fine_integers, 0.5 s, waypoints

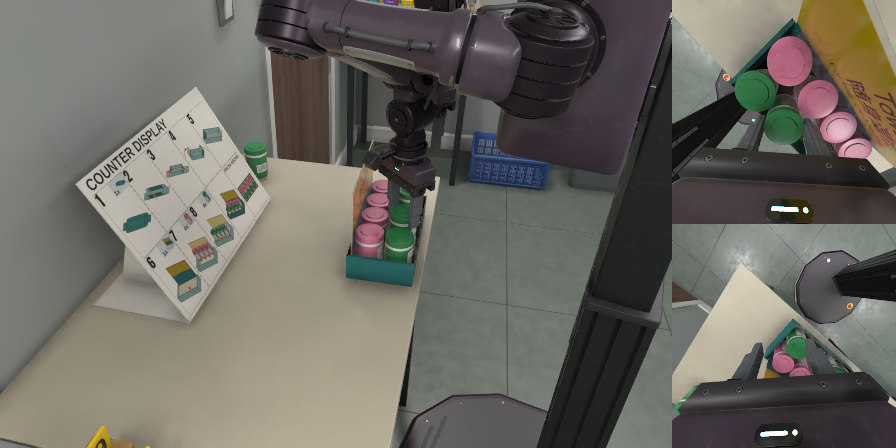R 324 -154 185, 0 0 -100, -86 50 0, 60. L 296 19 101, 0 0 -100, 87 -49 0, 53. Base. Camera -20 898 712, 39 -73 -57, -89 -46 0
32410,-15374,18481,15672,-27219,-58,5999,29632,1886,10102,-27132,-15780,63,5301,0,0,0

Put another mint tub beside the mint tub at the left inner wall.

32343,-15360,18468,15675,-27217,-39,5999,29598,1924,8536,-27163,-15789,-5,6801,3,-3,3
